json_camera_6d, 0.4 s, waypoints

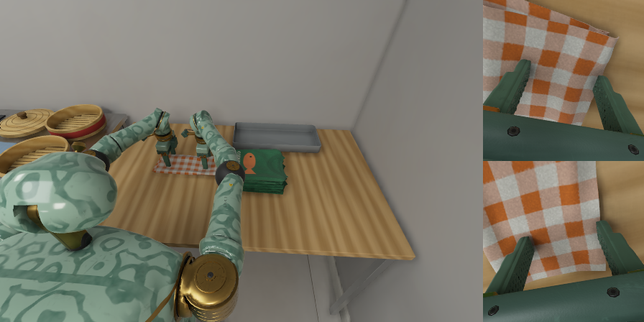R -155 -3 1010, -1 70 71, 7 -71 70, 68. L -321 -14 1019, -2 70 71, 7 -71 70, 68. Base. Camera 700, 1 -74 -68
{"right": {"position": [-0.155, -0.003, 1.010], "rotation": [-0.998, -0.054, 0.039, 0.066, -0.710, 0.701], "gripper": 0.068}, "left": {"position": [-0.321, -0.014, 1.019], "rotation": [-0.998, -0.061, 0.033, 0.067, -0.712, 0.700], "gripper": 0.068}, "base": [0.000, 0.000, 0.000]}

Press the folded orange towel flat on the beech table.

{"right": {"position": [-0.153, -0.014, 1.001], "rotation": [-1.000, -0.024, 0.008, 0.023, -0.715, 0.699], "gripper": 0.065}, "left": {"position": [-0.323, -0.026, 1.011], "rotation": [-0.994, -0.086, 0.063, 0.106, -0.717, 0.689], "gripper": 0.064}, "base": [0.000, 0.000, 0.000]}
